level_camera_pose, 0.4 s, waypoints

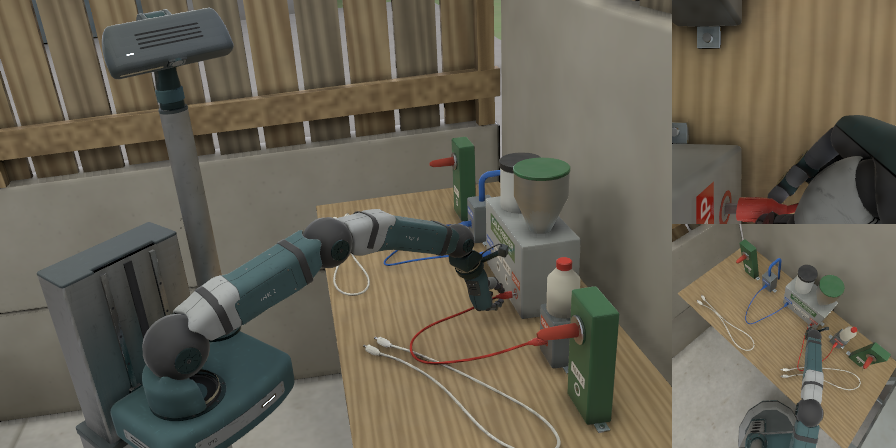R 304 909 1454, 59 50 64, -22 86 -46, 3, tips 16 34 124, 17 59 126, 6 45 63. Base. Camera 1780, -5 42 91, 99 11 0
R576727613559550564478586454003t500500500i500500500m500500500 B500500500

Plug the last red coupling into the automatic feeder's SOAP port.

R577727614559549564478586454000t505533484i506465481
